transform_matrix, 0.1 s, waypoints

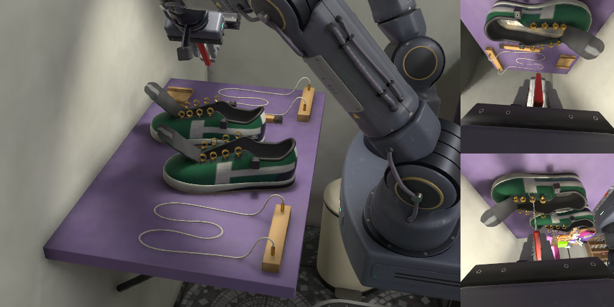R 498 -162 197, 2 65 -76, -100 2 0, 11. L 498 -132 218, -1 -64 -77, 100 -2 0, 28. Base. Camera 210 913 645, 18 -82 -54, -98 -22 0
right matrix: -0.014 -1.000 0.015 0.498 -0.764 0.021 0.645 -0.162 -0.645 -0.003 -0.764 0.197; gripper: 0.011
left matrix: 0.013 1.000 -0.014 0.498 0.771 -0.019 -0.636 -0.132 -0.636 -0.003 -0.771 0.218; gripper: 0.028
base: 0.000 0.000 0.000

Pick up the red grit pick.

right matrix: -0.018 -1.000 0.014 0.498 -0.763 0.023 0.646 -0.162 -0.646 0.001 -0.764 0.196; gripper: 0.000
left matrix: 0.011 1.000 -0.012 0.498 0.766 -0.016 -0.642 -0.132 -0.642 -0.002 -0.766 0.219; gripper: 0.003
base: 0.000 -0.001 0.000
